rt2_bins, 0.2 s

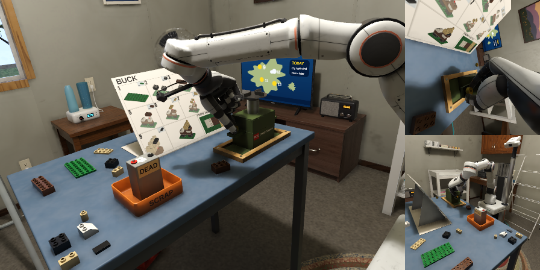R 618 101 98, -39 -31 -87, 62 -79 0, 9, tips 21 44 176, 22 86 178, 9 64 89, -14 61 80, -32 60 72. Base. Camera 70 690 398, 71 -60 -37, -67 -74 -9

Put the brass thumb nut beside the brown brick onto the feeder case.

0 128 128 128 128 128 128 255 128 126 129 127 130 129 128 128 128 128 128 128 128 128 128 128 128 128
